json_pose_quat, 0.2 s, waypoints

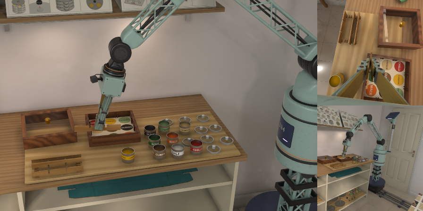R 999 -44 112, 28 0 -96, -3 -100 -1, 4. Camera 1190 1565 1066, -24 -85 -47, -97 26 2
{"arm": {"position": [0.999, -0.044, 0.112], "rotation": [0.001, -0.990, 0.014, -0.139], "gripper": 0.004}}

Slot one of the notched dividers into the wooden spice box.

{"arm": {"position": [0.952, -0.081, 0.114], "rotation": [-0.001, -0.991, 0.018, -0.130], "gripper": 0.000}}
